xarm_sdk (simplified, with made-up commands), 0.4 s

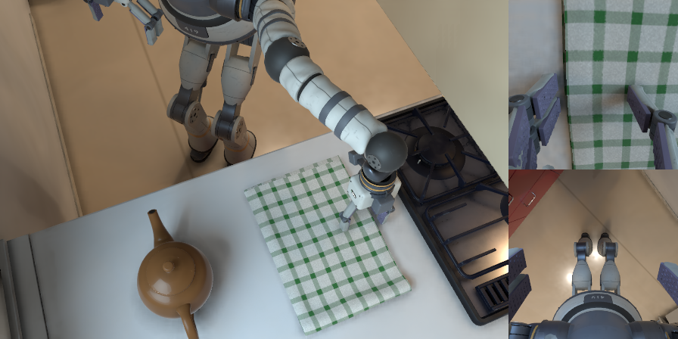R 343 17 228, 0 0 -100, 0 -100 0, 120. L 451 590 22, 10 5 -99, 70 -71 4, 70. Camera 897 537 971, -43 -18 -88, -40 92 0
right.set_servo_cartesian([343.0, 17.2, 227.9, 180.0, -0.2, 0.1])
right.set_gripper_position(850)
left.set_servo_cartesian([451.4, 589.9, 22.3, 178.0, -6.4, 44.9])
left.set_gripper_position(494)

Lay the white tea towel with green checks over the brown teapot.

right.set_servo_cartesian([343.0, 17.4, 227.9, 180.0, -0.2, 0.1])
left.set_servo_cartesian([451.4, 590.1, 16.8, 178.0, -6.4, 44.9])
